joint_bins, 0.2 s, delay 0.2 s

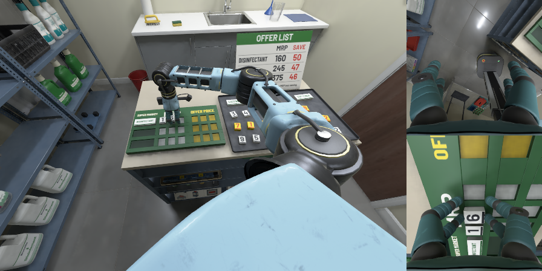R joints 76 42 -81 81 -100 88 71, 547 -233 42, 0 0 -100, -84 55 0, 38, tips 19 -27 131, 19 27 131, -19 26 131, -19 -26 131. L joints 133 52 -116 94 -64 97 -52, 472 273 277, 0 0 -100, 0 -100 0, 112, tips 19 66 131, 19 -66 131, -19 -66 131, -19 66 131. Torso joints 718. Base. Head -40 54. Camera 110 -47 528, 44 -37 -81, -64 -77 0

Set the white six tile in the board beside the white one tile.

128 128 128 128 128 128 128 92 128 127 128 128 129 128 128 130 128 128 125 128 128 128 128 128 128 128 128 255 128 128 128 128 128 128 128 128 128 128 128 128 128 128 128 128 128 128
